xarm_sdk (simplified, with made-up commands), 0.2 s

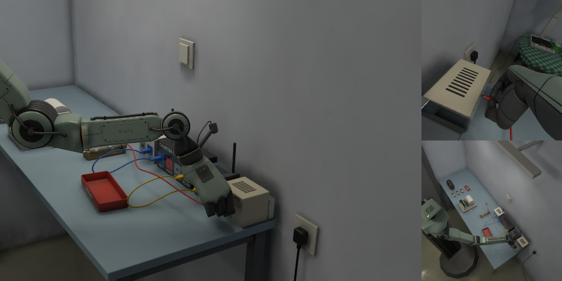R 560 523 34, -12 37 -92, 95 -21 -21, 0, tips 22 43 129, 25 65 132, 8 55 75, -14 52 67. Base. Camera 1444 -470 747, -64 68 -36, 72 69 4
arm.set_servo_cartesian([559.5, 523.4, 33.6, -167.2, -19.4, 73.0])
arm.set_gripper_position(0)
arm.move_thumb(21.7, 42.9, 128.9)
arm.move_index(24.6, 65.3, 131.6)
arm.move_middle(8.3, 54.8, 75.1)
arm.move_ring(-13.5, 52.5, 66.5)
base.move(0.0, 0.0, 0.0)

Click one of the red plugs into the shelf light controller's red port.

arm.set_servo_cartesian([560.0, 526.5, 33.4, -167.2, -19.4, 73.0])
arm.move_thumb(24.7, 59.4, 119.9)
arm.move_index(28.7, 48.8, 120.6)
arm.move_middle(8.3, 53.8, 76.1)
arm.move_ring(-13.5, 51.9, 67.1)
base.move(-0.1, 0.0, 0.0)
